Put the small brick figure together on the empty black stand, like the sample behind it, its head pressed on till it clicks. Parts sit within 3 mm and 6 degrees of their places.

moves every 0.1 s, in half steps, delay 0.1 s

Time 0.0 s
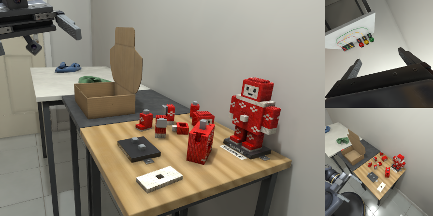C517 R450511347568531434573481566110e363430357

hold
B505501500
B518504500
B533508500
B541511500
B539510500
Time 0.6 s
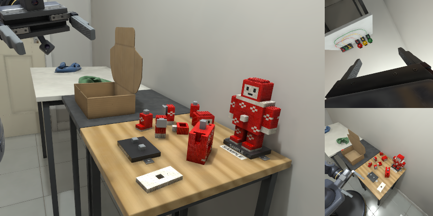C517 R455511352568531434573480566110e368430362

B529507500
B513503500
hold
hold
hold
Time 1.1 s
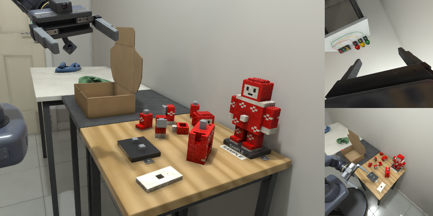C517 R464511362568531433573481566110e376430372

hold
hold
hold
hold
R500508500e500508500
R500520500e500520500
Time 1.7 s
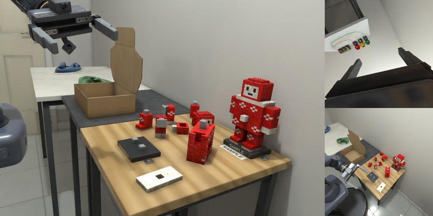C517 R464511362568531433573481566110e376430372

R500534500e500534500
R502544498e506540502
R502552498e512540507
R500550500e510540505
R500542500e500542500
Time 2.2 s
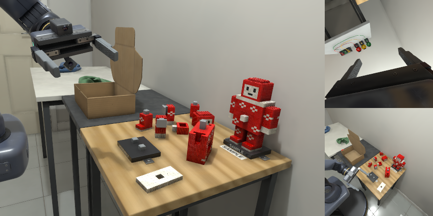C517 R464522362568531433573481566110e378438373

R500538500e496542498
R500542500e500542500
R502540500e498542500
R502538500e496542498
R500540500e498542498
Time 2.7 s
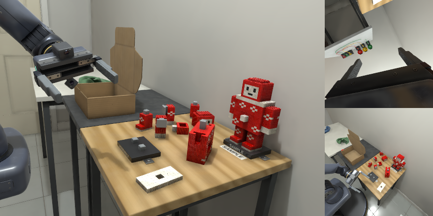C517 R464534362568531433573481566110e379449373

R500542498e500542500
R500538498e494544498
R500526500e485542491
R500512500e488524493
hold
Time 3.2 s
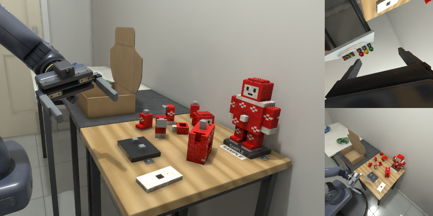C517 R464544362568531434573481566110e377461372

hold
hold
hold
R512504505510514505460
R523508512521528509460
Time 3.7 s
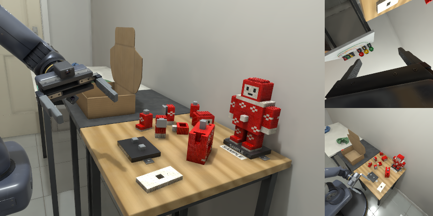C517 R464544362568531433573481566110e376462372

R534516524531536512460
R538524537537538515460
R543530551543538519466
R544532563545536519500
R547534577547530519500
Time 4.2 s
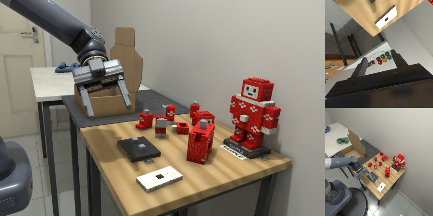C517 R474549372536562430593477528065e391461381

R548532585549524517500
R550528590549520515500
R554524594549516513500
R554520594545512513500
R556514596545510511500
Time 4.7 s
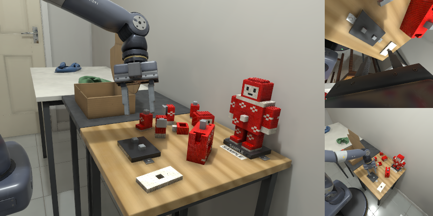C517 R487557396512591460599487499054e410464389

R556510594545506509500
R556506594546504507500
R558502596546504505500
R558498594544502505500
R560494592544500503500
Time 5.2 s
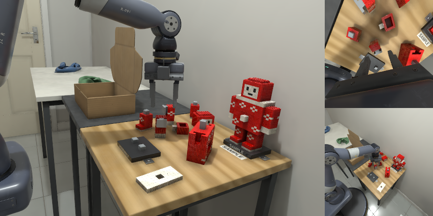C517 R503559422502600499599497490054e426471393

R562492592546498501500
R562488592546498499500
R564488591546498497500
R562490590548496495500
R562494588546496495500
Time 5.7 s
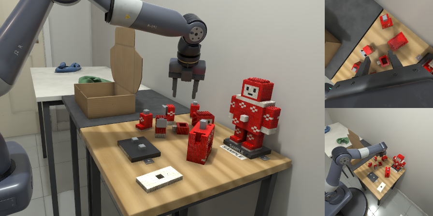C517 R521557448501592540600502492054e441480397

R560510588544498495500
R551530580538498495500
R532544560526500494500
R512546537512502497500
R499532518
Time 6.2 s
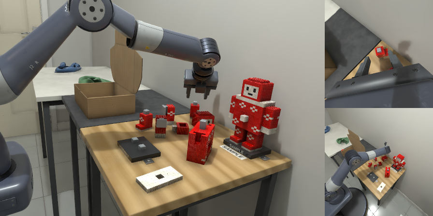C517 R533562467503575567600501494054e454494401

R498516506
hold
hold
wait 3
R496498498
hold
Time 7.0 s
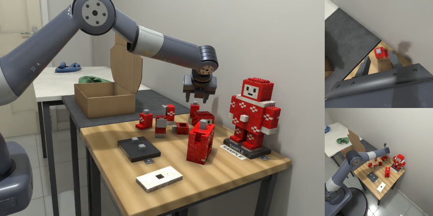C517 R533567470504573568600501493054e455496403

hold
hold
R501514508
R503528518500500498500
R502534522
R501530520
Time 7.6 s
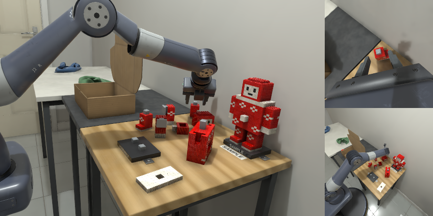C517 R534570472504573568600500493054e456498404

R501530518
R501524516
R499514510
hold
R498498498
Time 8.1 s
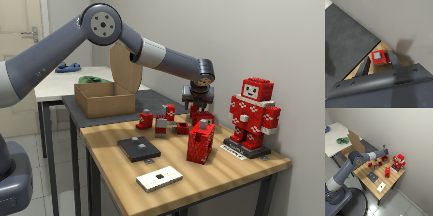C517 R534577476505573568600500493054e458502407

R498498498502500500460
R498498498502500500460
R498500498500500500460
R500498500500500500460
hold
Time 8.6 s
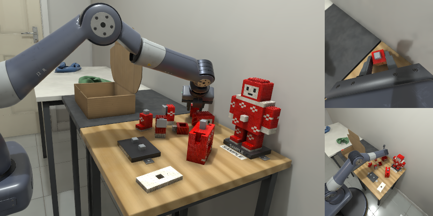C517 R534577476505573568600500493033e458502407

hold
R498498498
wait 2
R496468496500504500500
R493436489500512500500
R482416471500530500500
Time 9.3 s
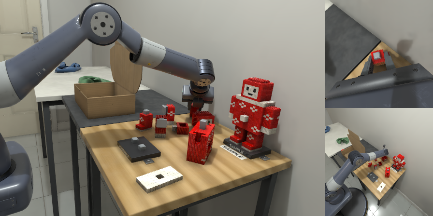C517 R534577476505573568600500493031e458501406

R471416454500548500500
R464412443500560500500
R462418441500560500500
R462422437500562500500
R462434437500562502500
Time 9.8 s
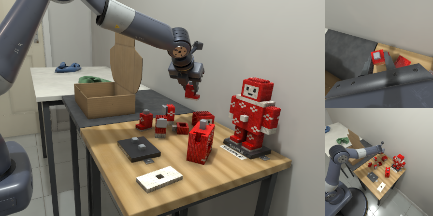C517 R527553464534573560587500450031e435477399

R466450444500558500500
R469468448500550500500
R471482452500546502500
R471488452500546502500
R471492454500546500500
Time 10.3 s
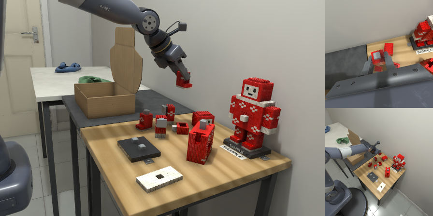C517 R518541449558573535552500414031e414466392

R469494452500548500500
R467498448500550502500
R464500443500552500500
R460504437500558500500
R456506435502564500500
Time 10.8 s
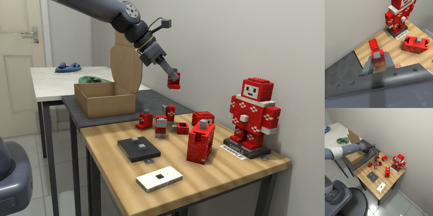C517 R509540436568573506510500400031e404463390

R454516435502564500500
R450524432500564500500
R448534432500564500500
R446542434500566502500
R446548434500566502500
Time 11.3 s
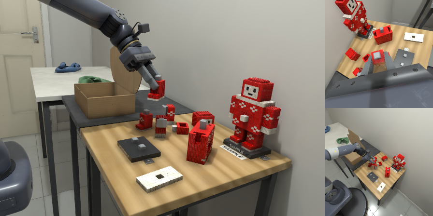C517 R496545418561573468453500412031e402463390

R448550436502562502500
R456542447502552500500
R467532462500540500500
R480518477500524502500
R491506489500510502500
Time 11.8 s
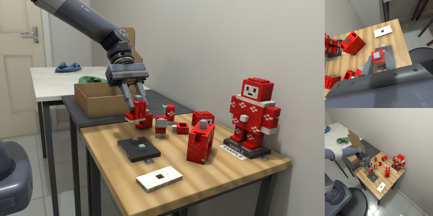C517 R484556403537573442415500447031e408465394

hold
R500500500
R500500500
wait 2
R500520500
R500538502
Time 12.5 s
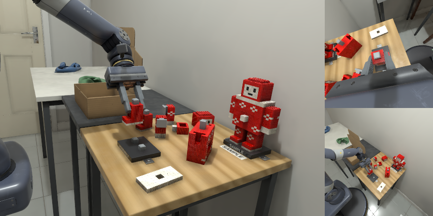C517 R482557402533573441413500451031e408465395

R500544502
R498536502
R500522502
R500510500
hold
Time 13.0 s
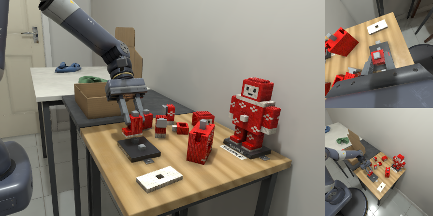C517 R482567403533573441413500451031e413467399

hold
hold
R500508498
R502516498500502500500
R502516498
R500514498
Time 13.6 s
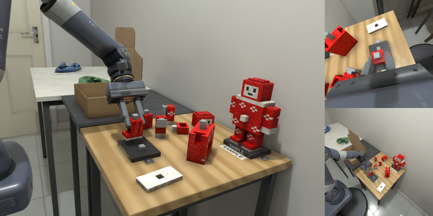C517 R482569403533573440413500451031e415468400

R498516498
R500522498
R500516498
R500508498
R500504498500500500500
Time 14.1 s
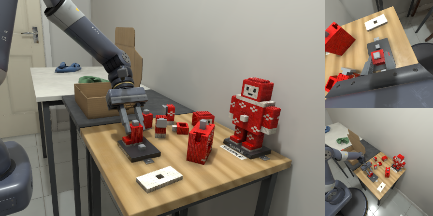C517 R483573403533573440413499451031e417469402

R500506498
hold
hold
R500504498502500500513
hold
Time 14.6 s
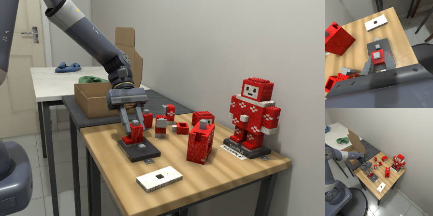C517 R483574403533572439413499451031e418469402

R500504496
hold
hold
R500498500
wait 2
R493476512
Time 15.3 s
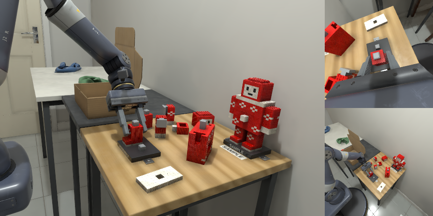C517 R483574402533573440413499451044e418469402

R488452523500496500500
R496442532502484500500
R510448535504468502500
R524464532506456504500
R532478526506446504510
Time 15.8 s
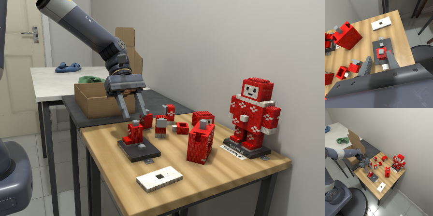C517 R482563409539574446419499441044e410466398

R532486526504444504500
R526490528504442506500
R520494529504442506500
R514496529504444506500
R510498533502442506500
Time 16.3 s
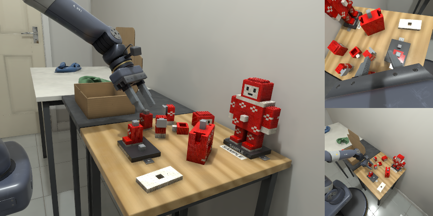C517 R490560417556579475460499408054e403463391

R506500532502442506500
R500502534501442508500
R494504534499444508500
R490506533498444506500
R486508533498442506500
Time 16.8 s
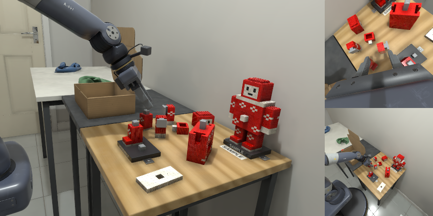C517 R491560427555583507512500401054e400462386

R480512535497442508500
R476512534497444508500
R478510529498454506500
R483508521498464502500
R489506511498478502500
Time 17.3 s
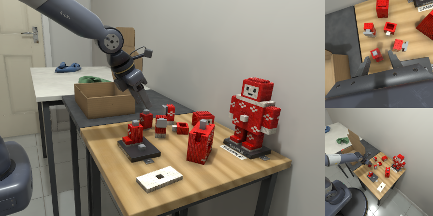C517 R486563435541586530558500419054e401462386

R496502504
R500500500500496500500
R500500500500498500500
hold
hold
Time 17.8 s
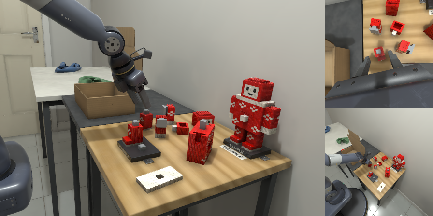C517 R484564437537587533567500425054e402462386

hold
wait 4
R508518505
R513536509
R515542511
R511538511
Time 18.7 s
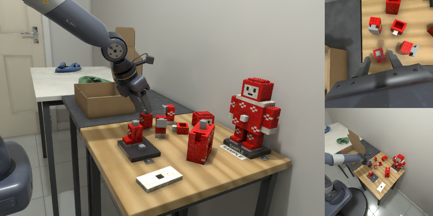C517 R486569439537587533566500425054e406463388

R509536509
R510532507
R506518504
hold
hold
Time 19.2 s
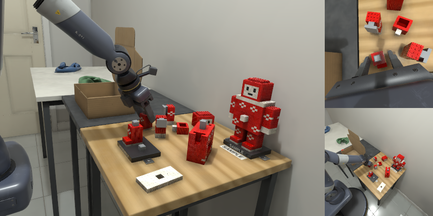C517 R488577441537587533566500425054e414466393

R500498498500498500460
R500500498500498500460
R500500500500500500460
R500500500500500500461
hold
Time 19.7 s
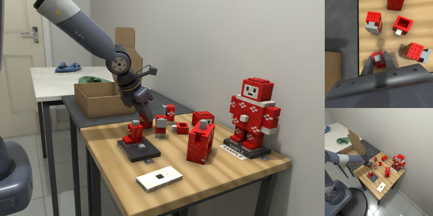C517 R488577441537587533567500426032e414466393

R498498498
hold
hold
hold
R502470498
R506440494500502500500
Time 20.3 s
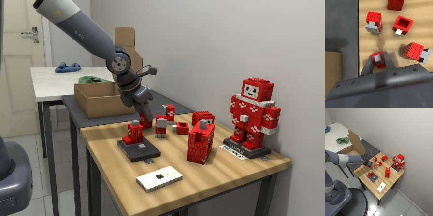C517 R488577441537587533567500426031e414466393

R519420485
R532416476500504500500
R531426450500506500500
R525446426500510500500
R514472407500512500500
